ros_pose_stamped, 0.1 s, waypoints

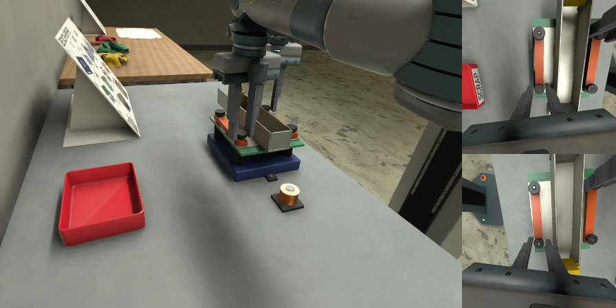R 502 -111 911, 0 0 -100, 100 1 0, 33. L 605 47 912, 0 0 -100, -93 -37 0, 33. Base. Camera 736 568 1175, -18 -84 -51, -98 17 7
right_pose: {position: {x: 0.5022, y: -0.1111, z: 0.9109}, orientation: {x: -0.703, y: -0.711, z: -0.002, w: 0.000}}
right_gripper: {position: 0.0334}
left_pose: {position: {x: 0.6050, y: 0.0470, z: 0.9115}, orientation: {x: -0.827, y: 0.562, z: 0.000, w: 0.001}}
left_gripper: {position: 0.0326}
base: {forward: 0.0000, left: 0.0000, turn_left: 0.000}

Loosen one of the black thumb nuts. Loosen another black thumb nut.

right_pose: {position: {x: 0.5020, y: -0.1112, z: 0.9106}, orientation: {x: -0.941, y: -0.337, z: 0.000, w: 0.000}}
left_pose: {position: {x: 0.6048, y: 0.0468, z: 0.9106}, orientation: {x: -0.504, y: 0.864, z: 0.000, w: 0.000}}
base: {forward: -0.0002, left: -0.0001, turn_left: 0.000}
